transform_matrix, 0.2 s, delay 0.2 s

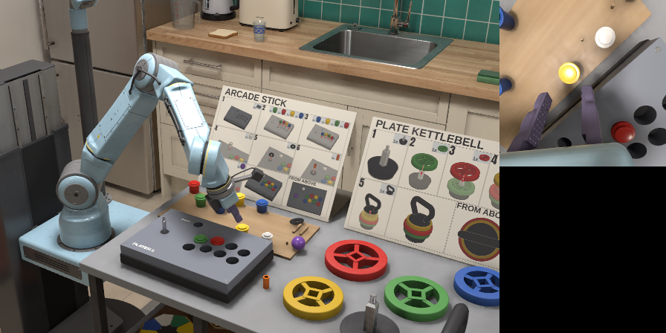R 579 3 85, 23 35 -91, 84 -55 0, 41. Camera 1314 -1195 912, -45 77 -44, 86 51 1
matrix: 0.498 0.837 0.229 0.579 0.760 -0.548 0.350 0.003 0.419 0.000 -0.908 0.085; gripper: 0.041

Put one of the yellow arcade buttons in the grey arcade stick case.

matrix: 0.487 0.843 0.228 0.579 0.765 -0.537 0.355 0.005 0.422 0.001 -0.907 0.083
